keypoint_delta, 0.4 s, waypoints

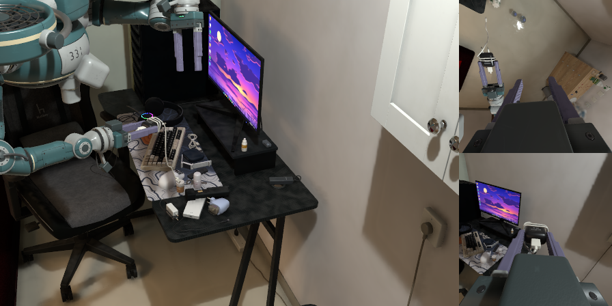R -209 872 1489, 70 14 70, 71 -9 -69, 41. L -88 666 1455, 6 91 -40, 80 -28 -52, 50. Camera 2156, 1 54 84, 100 -3 0

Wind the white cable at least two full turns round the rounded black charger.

R500500500507499493493501507
